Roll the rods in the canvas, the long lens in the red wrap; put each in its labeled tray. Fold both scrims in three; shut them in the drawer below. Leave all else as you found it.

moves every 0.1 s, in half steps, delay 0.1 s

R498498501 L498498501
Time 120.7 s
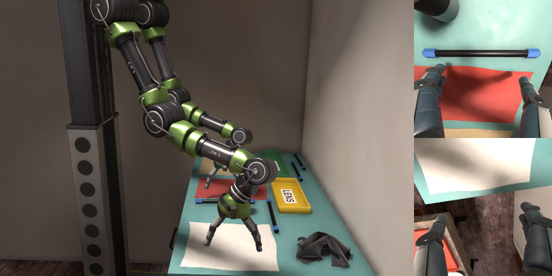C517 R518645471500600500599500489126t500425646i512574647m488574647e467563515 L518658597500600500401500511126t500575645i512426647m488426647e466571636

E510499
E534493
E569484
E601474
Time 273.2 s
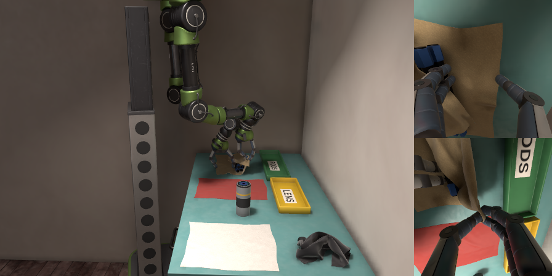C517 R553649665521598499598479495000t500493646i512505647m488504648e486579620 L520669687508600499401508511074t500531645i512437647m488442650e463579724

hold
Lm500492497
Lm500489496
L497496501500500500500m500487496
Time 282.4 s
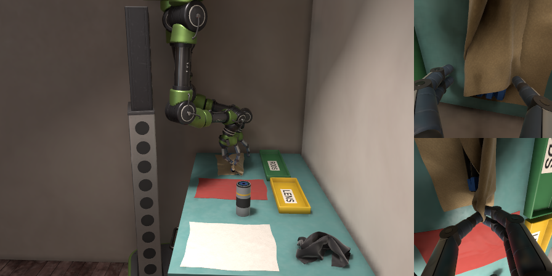C517 R534655665526596499596474495000t500493646i512505647m488504648e473578610 L544667724514599500401514506105t500562645i512440647m488440647e474578725

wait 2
Lt500499500
L498500504
L498500510
L498500514
L498500516
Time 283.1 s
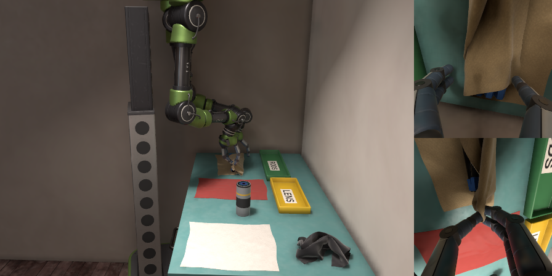C517 R534655665526596499596474495000t500493646i512505647m488504648e473578610 L544667725513599500401513506104t500561646i512440647m488440647e473578725

L498500516
L498500516t500501500
L498500516
L498500516
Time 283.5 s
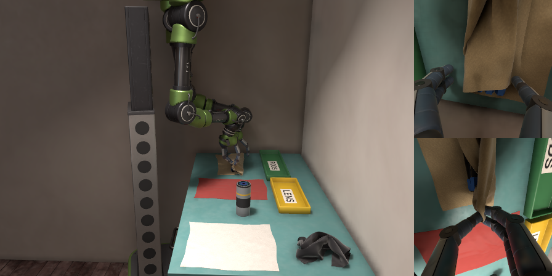C517 R534655665526596499596474495000t500493646i512505647m488504648e473578610 L544667728514599499401514506104t500561646i512440647m488440647e473578726

L497500518
L497502518
Lt500500499
L497500507
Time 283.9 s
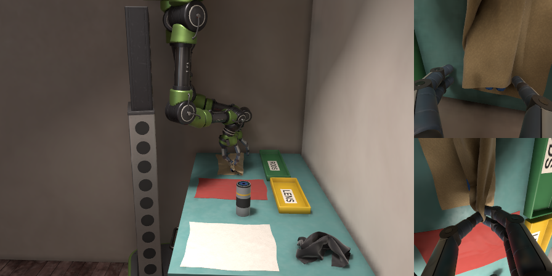C517 R534655665526596499596474495000t500493646i512505647m488504648e473578610 L544667731513599499401513506105t500562646i512440647m488440647e473578726

hold
L499500502
Lt500501500
hold
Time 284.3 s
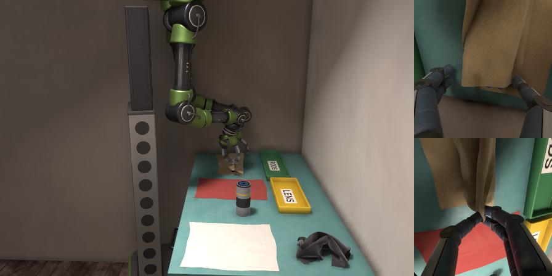C517 R534655665526596499596474495000t500493646i512505647m488504648e473578610 L544667732514599500401514506105t500562645i512440647m488440647e473578726

hold
R500502500 L498496499t500500501
R503506499 L498492499
R507514499499500502500 L498488499
R509520499 L498484499
R512524498501500503500 L498480499
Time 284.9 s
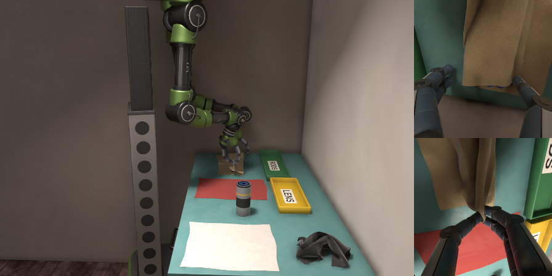C517 R535657665526597498596474495000t500493646i512505647m488504648e474579611 L544666732514599500401514506105t500562646i512440647m488440647e473578726

R512524498501502503500 L498480499
R510524498500502504500 L494480498499500502500
R508526497500500504500 L492482499
R508526497500500504500 L487484499498500504500
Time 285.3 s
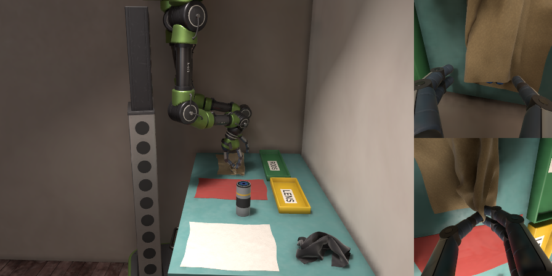C517 R537661665524597498597476494000t500493646i512505647m488504648e476579613 L543663731513599499401513506105t500562646i512440647m488440647e471578726

R509524499500500504500 L484486498500500504500
R507520499 L484488498
R504516500501500503500 L486492496
L490494498
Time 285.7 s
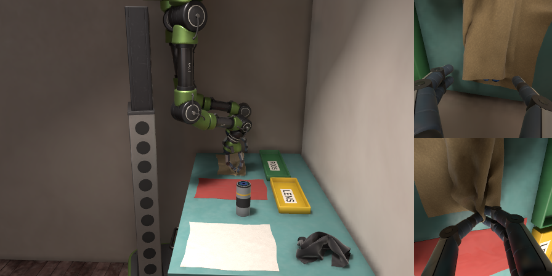C517 R538665665521598499597479494000t500493646i512505647m488504648e479579615 L541661731511599499401511506105t500562646i512440647m488440647e469579726

hold
hold
hold
R499498497i500482490m500479488 L496500498t500497500i500503500m500504500
R498496495t500515491i500491494m500489493 L494500500499500502500t500489500i500511500m500512500
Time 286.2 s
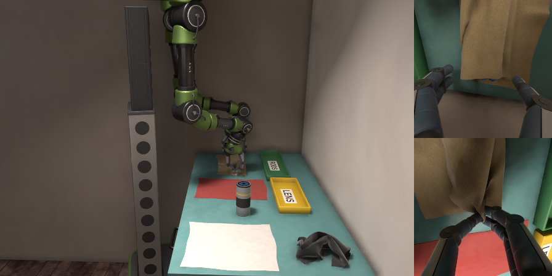C517 R539666665521598499598479494000t500493646i512505647m488504648e479579615 L540660731511599499401511506105t500562646i512440647m488440647e469579726

R498492490t500496497i500507498m500507497 L487500499t500489500m500512500
R496488488t500486499i500518500m500515499 L480498500t500489500i500511500m500512500
R497484486t500479501i500520501m500520500 L477498499499500502500t500489500i500511500m500512500
R497484486m500517501 L476498501t500489500i500511500m500512500
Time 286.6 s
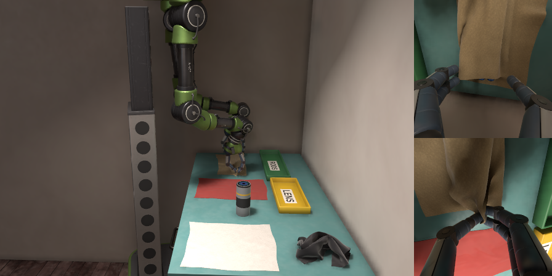C517 R539665663521598499598479494011t500486644i512515646m488513646e478579614 L538661731510599499401510506080t500550646i512452647m488453646e467579726

R497484486t500492500i500507500m500509500 L476498501501500503500t500489500i500511500m500512500
R497484486t500498500i500502500 L476500501t500488500i500512500m500512500
R496482488m500501500 L477500499501500503500t500488500i500512500m500512500
R496482488 L477500499i500507500m500502500
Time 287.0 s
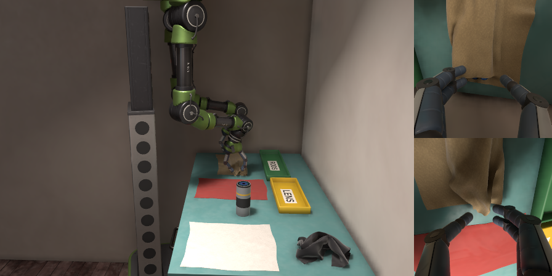C517 R538662661521598499598479494035t500473645i512525646m488525646e476579613 L535660731509600499401509506052t500536646i512466647m488467647e464579726

R496484490 L476500501t500493498i500506498m500506499
R495484491 L478500502499500502500t500496500i500504500m500503500
R496484494 L478500502t500493498i500506499m500506499
R495484496499500502500 L478502502t500485496i500512498m500511498
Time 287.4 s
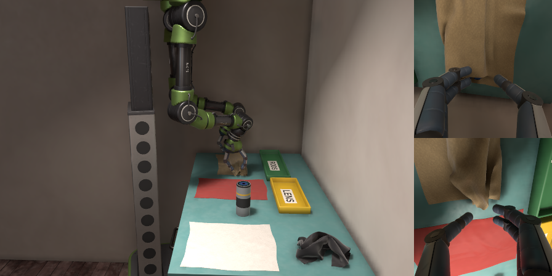C517 R538659659521598499598479494035t500473645i512525647m488525646e474579612 L531661731508600499400508506037t500527645i512473646m488473646e461579726

R494486500 L476502501t500498500i500502500m500502500
R493486501 L478502502t500504502i500498501m500498501
R490486502499500502500 L478502500501500503500
R487486501 L478502500
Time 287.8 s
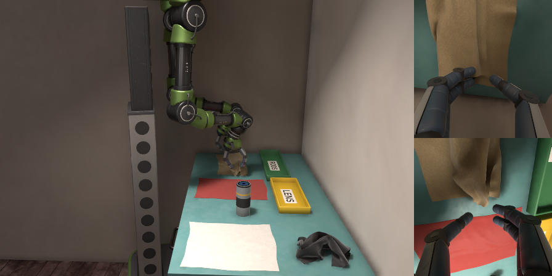C517 R537657659520598499598480494035t500473645i512525647m488525646e473579612 L527661732508600499400508506030t500523645i512477646m488477646e458579725

R484486502 L478504500t500502500
R483486504501500503500 L478504500499500502500
R482486506 L478506502499500502500
R481488505500500504500 L478506500
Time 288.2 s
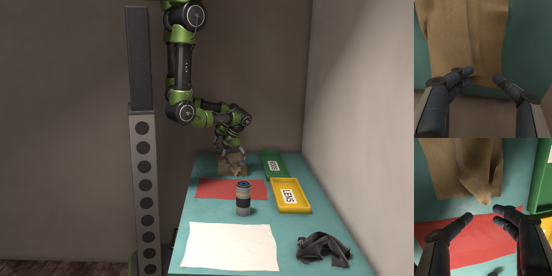C517 R535655660519598499598481494035t500473645i512525647m488525646e472578611 L524662732506600499400506506034t500526645i512476647m488475647e456579725

R483490504 L482506501501500503500
R487492505 L485504500
hold
hold
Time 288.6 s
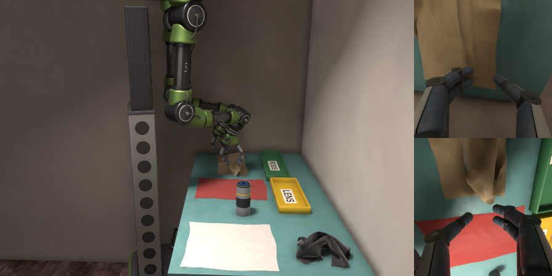C517 R533653661517598499598483494035t500473645i512525647m488525646e472578610 L521663732505600499400505506034t500526645i512475647m488475647e454579725

hold
hold
R493500506 L506492496500500496500
R488500512 L512486492499500491500
R480502526 L526476485500500485500
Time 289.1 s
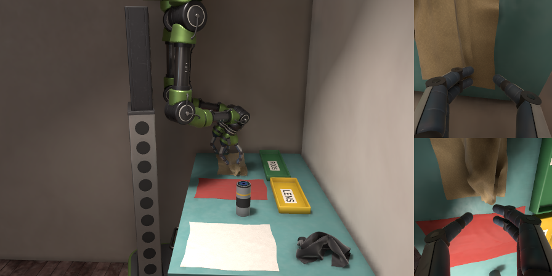C517 R532653661517599499598483494035t500473645i512525647m488525646e472578610 L522662732506600499400506506034t500526645i512475647m488475647e454579725

R474504537 L538472481499500482500
R471508544501500503500 L549472475500500485500
R470510546 L555478471498500488500
R474512546 L561484467499500493500
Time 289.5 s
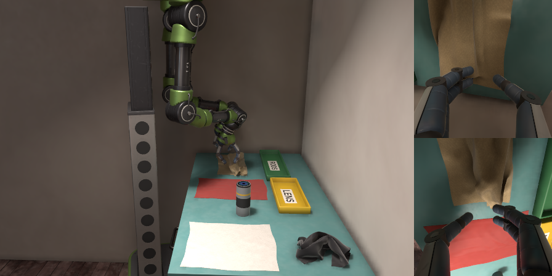C517 R528654668517599499598483494035t500473645i512525647m488525646e474579610 L528658728514599499401514506034t500526645i512475647m488475647e455579725

R477514545 L561490467500500496500
R481518546501500503500 L564494466
R481522546 L563498468
R483526547500500504500 L565500469
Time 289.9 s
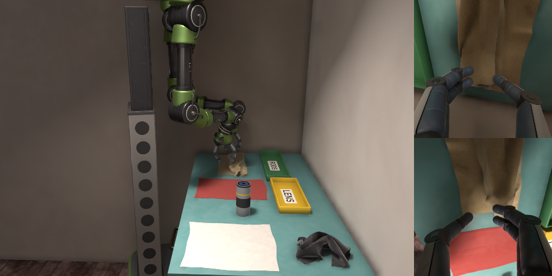C517 R524657675516599499599484494035t500473645i512525647m488525646e478579613 L539657723517599499402517506034t500526645i512475647m488475647e465579725

R484530543500500504500 L564504471
R487536536502500505500 L562510472499500502500
R492538525 L556518476
R495536513501500503500 L543520481
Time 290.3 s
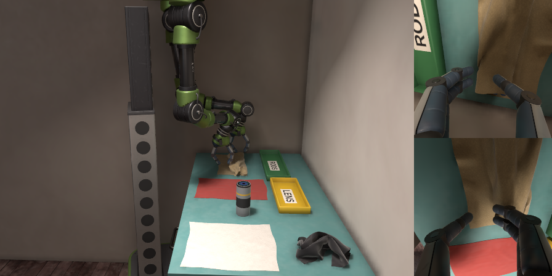C517 R522662682513599499599487494035t500473645i512525647m488525646e482579617 L550658718516599499401516506034t500526645i512475647m488475647e477578724

R498528506 L528520486
R497516501 L514514493
R498506499
hold
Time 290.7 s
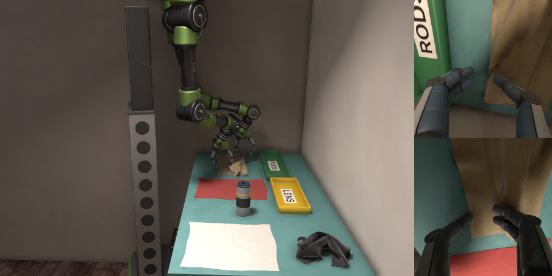C517 R522667684512599499599488494035t500473645i512525647m488525646e483579619 L555661716516599499401516506034t500526645i512475647m488475647e482576723

hold
hold
hold
R498504499
R498506499
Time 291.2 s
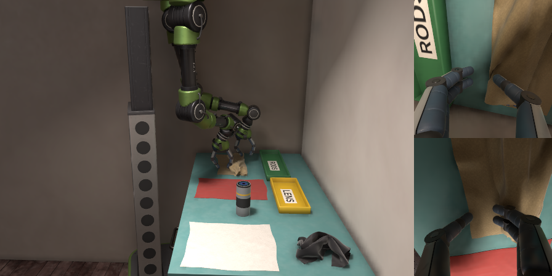C517 R522667683512599499599488494035t500473645i512525647m488525646e483579619 L555661716516599499401516506034t500526645i512475647m488475647e482576723

R498508499
R500508500
R500508500
R500506500
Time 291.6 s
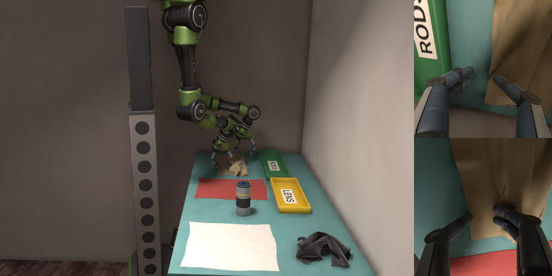C517 R522668683512599499599488494035t500473645i512525647m488525646e483579620 L555661716516599499401516506034t500526645i512475647m488475647e482576723

R498506499
hold
R500504500
hold
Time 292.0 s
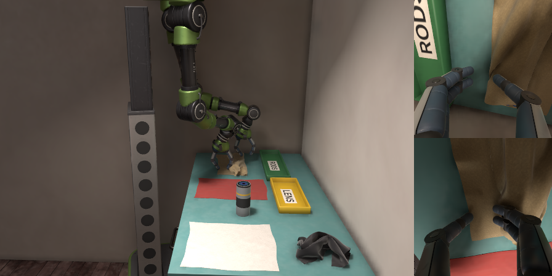C517 R522669684512599499599488494034t500474645i512525647m488525646e484579620 L555661716516599499401516506034t500526645i512475647m488475647e482576723

hold
L498500499
Rt500500501 L498502499
R498502499 L498506499
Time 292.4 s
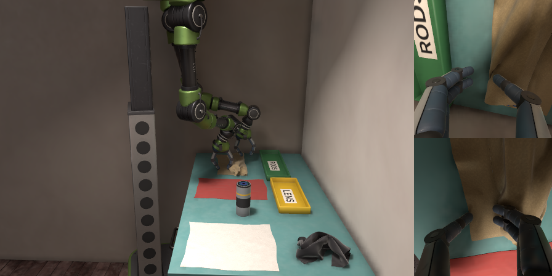C517 R522669684512599499599488494034t500474645i512525647m488525646e484579620 L555662716516599499401516506034t500526645i512475647m488475647e482576723

L500506500
L500508500
L500506500
L498506499
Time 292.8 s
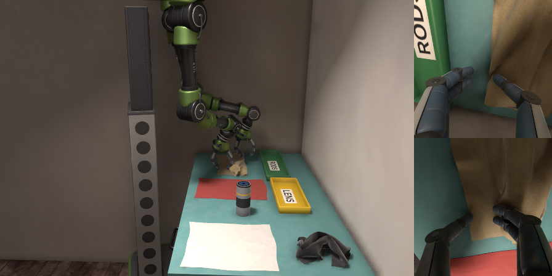C517 R522668684512599499599488494034t500474646i512525647m488525646e484579620 L555663716516599499401516506034t500526645i512475647m488475647e483576723

L498506499
L498506499
R498502499 L498508499
L498508499
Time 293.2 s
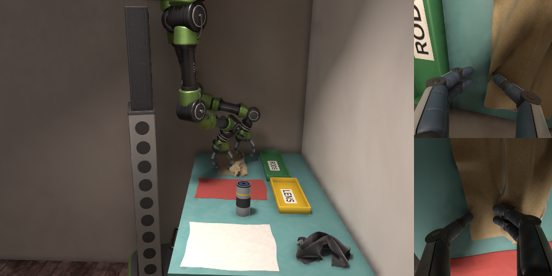C517 R522668684512599499599488494034t500474646i512525647m488525646e484579620 L555664716516599499401516506034t500526645i512475647m488475647e483576723

L498498499
hold
L500498500t500501501
hold
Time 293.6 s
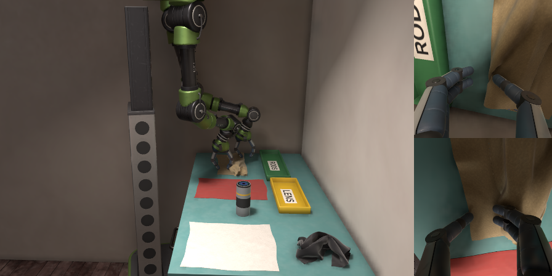C517 R522668684512599499599488494034t500474646i512525647m488525646e483579620 L555664716516599499401516506034t500526645i512475647m488475647e483576723

hold
Rt500499500
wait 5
R498504499 L500500500
L504500500
R498502499 L506500500
L509500499
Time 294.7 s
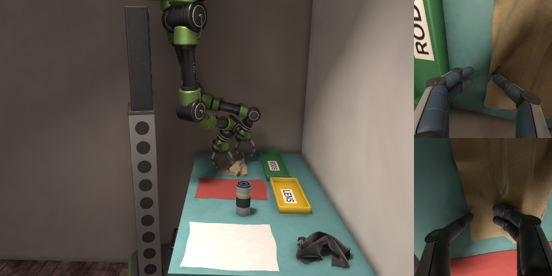C517 R522669684512599499599488494034t500474645i512525647m488525646e484579620 L556664716516599499401516506034t500526646i512475647m488475647e484576723

L509500499
L509498499
R498504499 L509498499
L509498499
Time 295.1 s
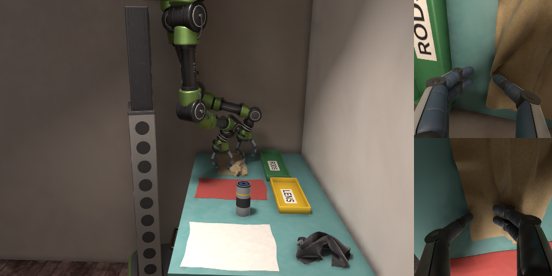C517 R522669684512599499599488494034t500474645i512525647m488525646e483579620 L557664716516599499401516506034t500526646i512475647m488475647e486576723

R498502499 L509500499
L509500499
L509502499
L509502499
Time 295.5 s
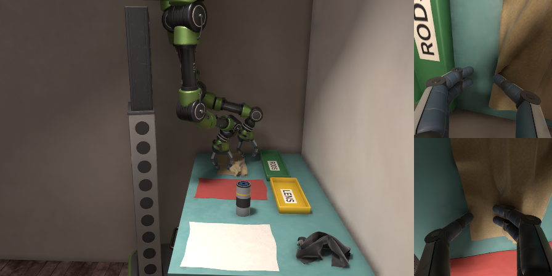C517 R522669684512599499599488494034t500474645i512525647m488525646e484579620 L559664716516599499401516506034t500526646i512475647m488475647e488575723

L509502499
L509502499
L509502499
L509502499
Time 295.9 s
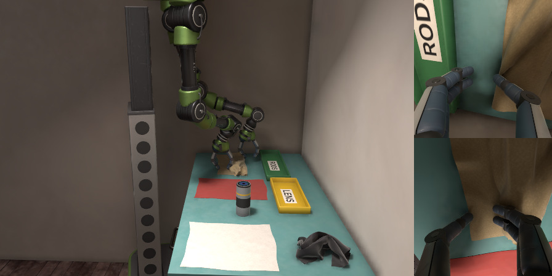C517 R522669684512599499599488494034t500474645i512525647m488525646e483579620 L561665716516599499401516506034t500526646i512475647m488475647e490574723

R498504499
L503500499
R498502499t500499501
hold
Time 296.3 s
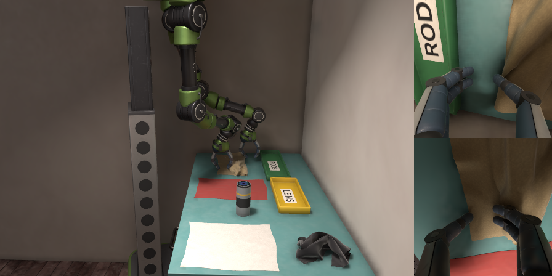C517 R522668684512599499599488494034t500474646i512525647m488525646e484579620 L562665715516599499401516506034t500526646i512475647m488475647e491574723

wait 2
L496488498
L494480498
L485472494
L473472491
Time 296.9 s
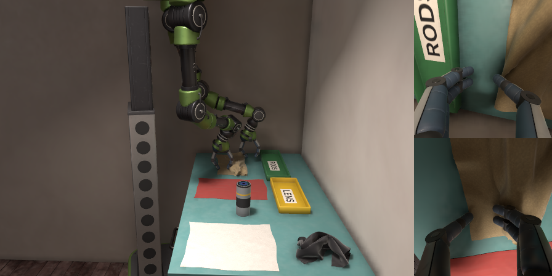C517 R522668684512599499599488494034t500474646i512525647m488525646e483579620 L562663715516599499401516506034t500526646i512475647m488475647e489574723

Rt500498500 L457476484
L446482479
L436490476
L438498478
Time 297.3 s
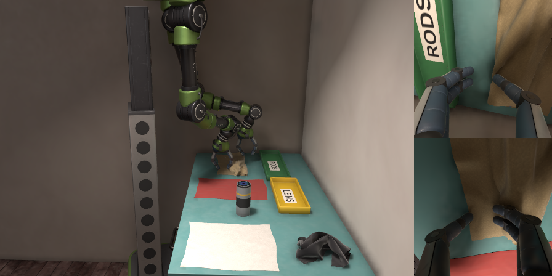C517 R522668684512599499599488494034t500474645i512525647m488525646e484579620 L555659713516599499401516506034t500526646i512475647m488475647e480577723

L449504483
L463508489
R498504499 L479508493
hold
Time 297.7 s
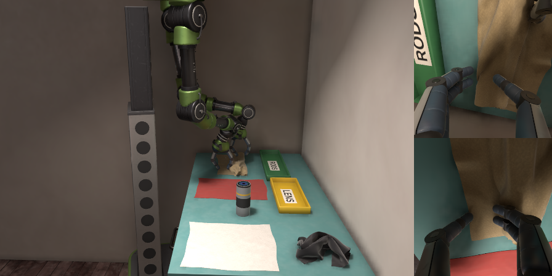C517 R522669684512599499599488494034t500474645i512525647m488525646e484579620 L547660710516599499401516506034t500526646i512475647m488475647e473578723

hold
R498502499
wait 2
Rt500499501
R498504499 L497500501
L497504501
R498502499 L498506499
